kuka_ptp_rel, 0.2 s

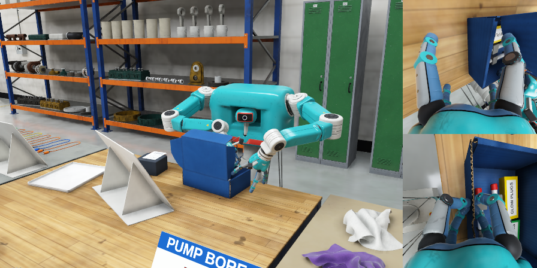R joints 75 23 -73 106 51 -65 150, 414 87 858, 31 48 -82, 69 -71 -16, 1, tips 0 -6 116, 10 0 118, 0 9 118, -9 0 117. L joints 68 58 -63 82 -67 72 -20, 523 217 882, -7 -53 -85, 64 -68 37, 126, tips 0 73 123, 73 0 123, 0 -73 123, -73 0 123. Torso joints 387. Base. Camera 1795 788 1454, -82 -51 -26, -53 85 -2

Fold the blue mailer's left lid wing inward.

R: GRIP(0.0)
R: SET_thumb({thumb_x 0.0, thumb_y -1.1, thumb_z 0.0})
R: SET_middle({middle_x -1.0, middle_y -0.1, middle_z 0.0})
L: PTP_REL {A1 -1.12, A2 -0.05, A3 -0.25, A4 0.25, A5 -0.48, A6 -0.95, A7 -0.51}
